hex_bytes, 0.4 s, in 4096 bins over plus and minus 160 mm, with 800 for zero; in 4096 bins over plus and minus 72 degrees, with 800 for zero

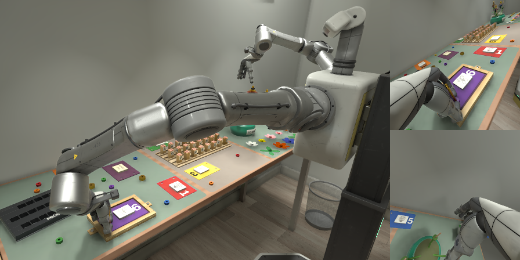R 289 251 1464, 0 100 0, -31 0 95, 104, tips 9 -10 133, 25 112 135, 7 113 135, -11 113 131. L -222 547 618, 26 96 9, 29 1 -96, 4, tips 17 -36 123, 19 -65 125, 7 -47 73, -11 -44 66. Base. Camera 569, 2 36 93, 100 -5 0

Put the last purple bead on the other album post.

8008008008008008000008008008008008008008008008008008008008CA7EC567800800800D7E7EF8577F37F37917F380080184680080E838800800800
